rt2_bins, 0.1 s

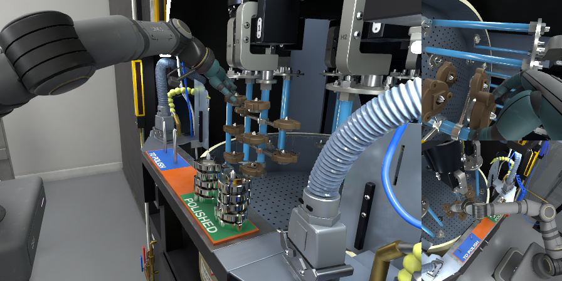R 651 71 1067, 53 -47 -71, 67 75 0, 32, tips 13 9 105, 14 70 105, 5 38 53. Base. Camera 283 -549 1163, 41 86 -29, 90 -43 1

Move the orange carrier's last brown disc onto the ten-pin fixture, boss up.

0 123 132 134 128 128 128 149 128 128 128 128 129 128 128 128 128 128 128 128
